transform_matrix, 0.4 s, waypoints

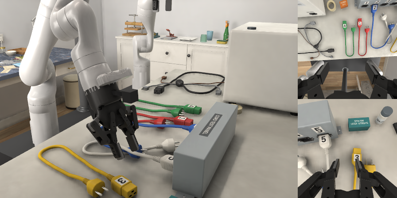R 528 -477 93, 50 -7 -87, -14 -99 0, 41. L 375 -29 376, 0 0 -100, 0 -100 0, 85. Camera 867 -933 414, -48 80 -34, 86 52 1
right matrix: 0.856 -0.145 0.497 0.528 -0.126 -0.989 -0.070 -0.477 0.502 -0.003 -0.865 0.093; gripper: 0.041
left matrix: 1.000 0.001 -0.001 0.375 0.001 -1.000 0.000 -0.029 -0.001 0.000 -1.000 0.376; gripper: 0.085

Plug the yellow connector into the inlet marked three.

right matrix: 0.843 -0.230 0.486 0.506 -0.199 -0.973 -0.116 -0.504 0.499 0.001 -0.866 0.083
left matrix: 1.000 0.000 0.000 0.375 0.000 -1.000 0.000 -0.029 0.000 0.000 -1.000 0.376
